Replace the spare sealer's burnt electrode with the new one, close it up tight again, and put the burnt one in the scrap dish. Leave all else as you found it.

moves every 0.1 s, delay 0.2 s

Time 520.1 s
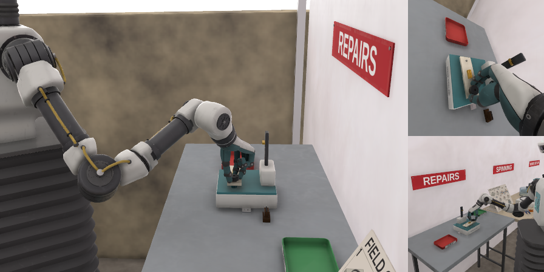C519 R520629546500600500565500576022t515527625i524564626m507565626r490540566l478539559e438607494

R500500501t502520493i498491497m500491496r500500497
Rt502521493i498490497m500490496r500500497l501500498
R500500501500508499500t502523492m500489496l501501498
R500500501500521500500t502526490i498488496m499488495r500500497l500501498
R499500501500534500500t502529488i498487495m499487494r500500497l500500498
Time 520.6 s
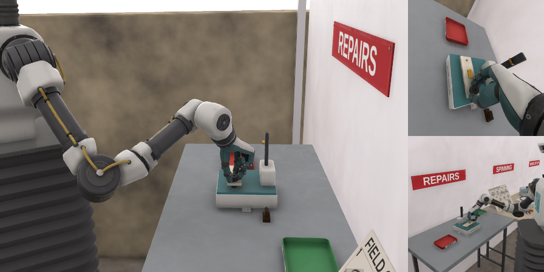C519 R519629546500600500565500576019t515530624i524563625m506564624r490540562l479539556e437607493

R500500501500539500500t504530487i498486495m499486494l500500498
R500500500499541499500t507530488r500501497l500501498
R501500500499541499500i498488496m499485493l500501498
R501500499499542500500t512529488m499484493
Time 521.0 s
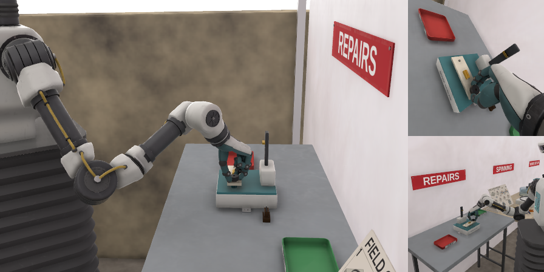C519 R519630547500600501587500549017t510531623i524562624m506565625r490540559l479540553e433613501

R501499499499542500500t514530488i497490496r499501499l500501499
R499500500500489500500
Rt516530488r499502499
Rt518531487
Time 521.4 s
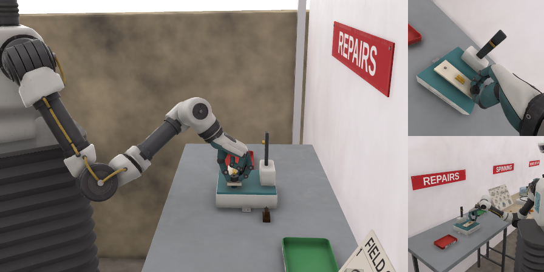C519 R520630547500600501600500499016t507531623i525560624m507565625r490541557l479541551e430619520

hold
Rt511530487i497487495
Rt507519494i498492498m499491497
Rt501503500i500499500m500498500
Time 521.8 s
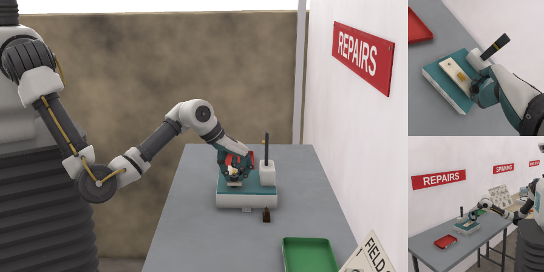C519 R519630546500600501598500522017t512531624i524562624m506564624r490543556l478542551e431617511

Rt500498500i500502500m500502500
Rt500496500i500504500m501503500
Rt502491500i500508500m500508500r500499501l500499501
Rt503490500i500511500m500510500r500499502l500500503
Rt503493500i500507500m500511500r500498506l500499503
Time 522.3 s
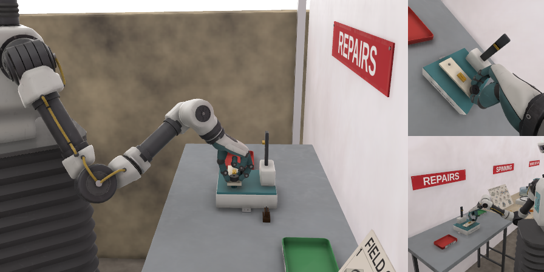C519 R519630547500600501598500521022t511528624i524564625m506566625r490543556l478542551e431618511

Rt502498500r500499504l501498506
Ri500501501m500499501r501497504
Ri499501501m500496501r500498503l500500503
Rr500499503l500500502
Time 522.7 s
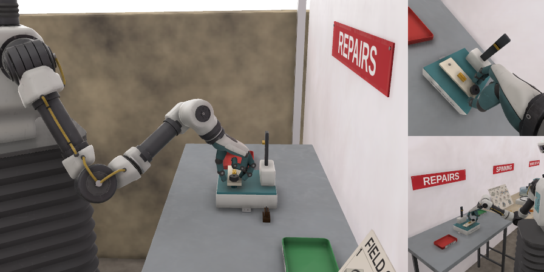C519 R519630547500600501598500521041t514519624i524573625m506578625r490541561l478540555e431618511

Rm500498500
hold
Ri500499500r500501501l501500501
Rr500501501
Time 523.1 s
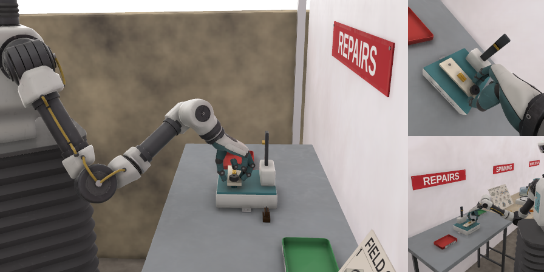C519 R519630547500600501598500521039t515520624i523574626m506574626r490539564l478539559e431618511

Rr500501501
R500500501500506500500r500500501
R500499500500513500500r500500501
R500499501500518500500
R500499500499518500500
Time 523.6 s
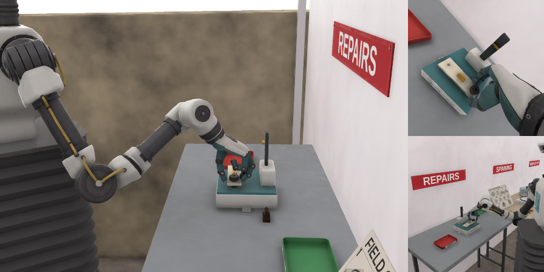C519 R519630547500600501599500517038t515520624i523573626m506574626r490540565l479539560e431618512

R500499501499513500500
R499499500
hold
hold
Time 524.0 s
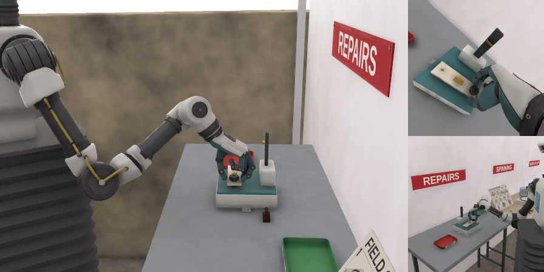C519 R520629547500600500600500497038t515520624i523573626m506574626r490540566l479539560e430619520

hold
Rt500503501i500496500m500496500
Rt500511501i500487500m500487500
Rt500511500
Rt500511500i500493500m500494500
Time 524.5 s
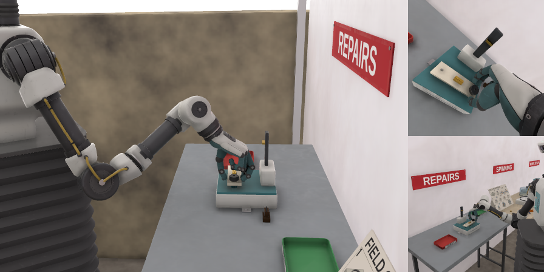C519 R520629546500600500600500496035t515521624i523571626m506572626r490540566l479539560e430619520

Rt500503499i500497499m500497499
Rt502516495i499491497m499491496r500501498l500500498
Rt503528489i498485494m499485493r500500497
Rt504534485i497482493m499482491l501500497
Rt503532486r500500497
